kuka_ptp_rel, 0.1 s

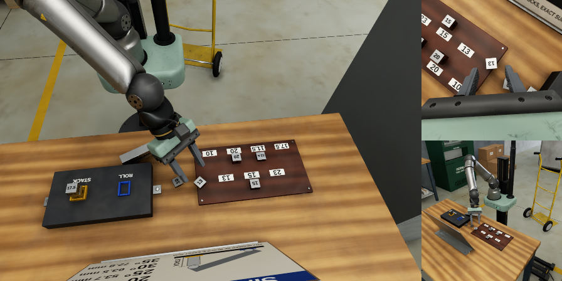R joints 29 38 60 113 -58 23 -155, 571 214 880, 41 35 -84, 65 -76 0, 48. Torso joints 420. Camera 855 223 1446, -54 7 -84, 12 99 1

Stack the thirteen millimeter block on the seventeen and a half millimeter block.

PTP_REL {A1 -0.51, A2 0.14, A3 -0.54, A4 -0.09, A5 -0.40, A6 -0.28, A7 0.41}
